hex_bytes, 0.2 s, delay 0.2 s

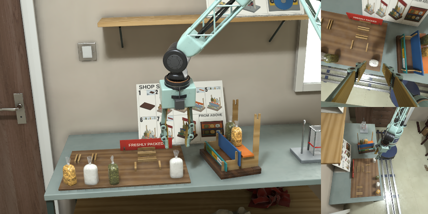R 45 578 1383, -1 98 21, 99 -1 11, 66. Base. Camera 743, -1 31 95, 100 3 0

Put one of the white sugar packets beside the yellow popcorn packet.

7FE7F780A800800800A0A800800800
